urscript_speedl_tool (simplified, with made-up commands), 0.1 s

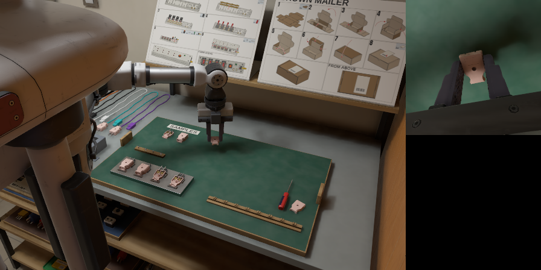R 38 638 992, 1 100 1, 100 -1 3, 28. Base. Camera 1505, 0 54 84, 100 0 0

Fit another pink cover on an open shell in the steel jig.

speedl(in_tool([-0.200, -0.205, -0.027, 0.00, 0.00, 0.54]), a=5)
rq_move(214)
set_base([0.000, 0.000, 0.00])
